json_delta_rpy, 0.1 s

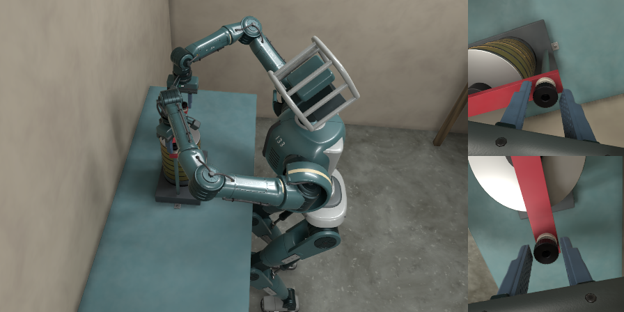R 476 -189 316, 0 0 -100, 100 0 0, 36. L 478 35 316, 0 0 -100, 50 86 0, 36. Base. Camera 265 1007 1353, 0 -67 -74, -100 -6 5

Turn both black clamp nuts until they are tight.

{"right": {"position": {"x": 0.0, "y": 0.3, "z": 0.2}, "rotation": {"roll": 0.0, "pitch": 0.0, "yaw": 11.6}}, "left": {"rotation": {"roll": 0.0, "pitch": 0.0, "yaw": 11.8}}}
